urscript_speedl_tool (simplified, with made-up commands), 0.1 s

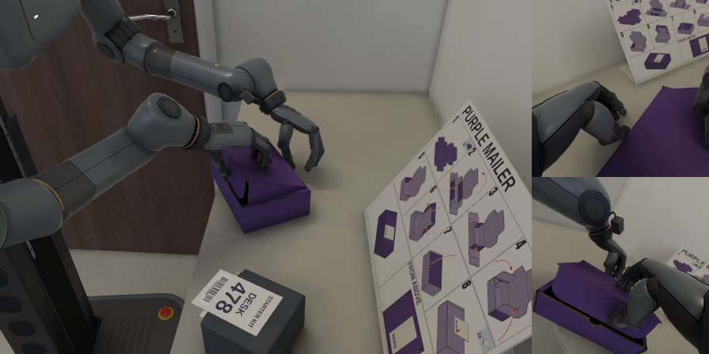R -59 507 745, 20 95 23, 89 -28 36, 51, tips 16 11 124, 26 76 125, 6 80 125, -16 81 121. L 64 565 817, 0 92 -40, -99 7 14, 20, tips 17 -28 124, 25 -65 125, 6 -65 125, -14 -66 121. Base. Camera 1394, -1 59 81, 100 2 0

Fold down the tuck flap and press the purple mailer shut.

right: speedl(in_tool([-0.012, 0.017, 0.019, 0.24, -0.01, 0.06]), a=5)
right: rq_move(159)
right: set_thumb([0.001, -0.019, 0.001])
right: set_index([0.000, 0.000, 0.000])
right: set_middle([0.000, 0.012, 0.000])
right: set_ring([0.000, 0.000, 0.000])
left: speedl(in_tool([0.000, 0.000, 0.000, 0.00, 0.00, 0.00]), a=5)
left: rq_move(197)
left: set_thumb([0.000, 0.000, 0.000])
left: set_index([0.000, 0.000, 0.000])
left: set_middle([0.000, 0.000, 0.000])
left: set_ring([0.000, 0.000, 0.000])
set_base([0.000, 0.000, 0.00])
